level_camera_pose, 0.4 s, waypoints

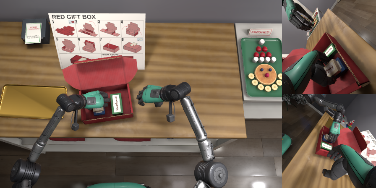R 45 1163 336, 0 100 1, -98 0 18, 44, tips 15 18 124, 21 77 125, 4 76 125, -12 77 121, -27 79 109. L -195 1261 362, -4 97 25, -99 0 -15, 46, tips 16 -13 125, 21 -75 125, 4 -74 125, -13 -73 122, -27 -89 109. Base. Camera 2164, 0 95 31, 100 0 0
R511791334500600501402500518044t500500500i500500500m500500500r500500500l500500500 L451815340496597525401500485046t500500500i500500500m500500500r500500500l500500500 B500500500

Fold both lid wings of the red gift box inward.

R511791334500600502402500520044 L451815341496597525401500485058t500504500i500492500m500492500r500490500l499493497
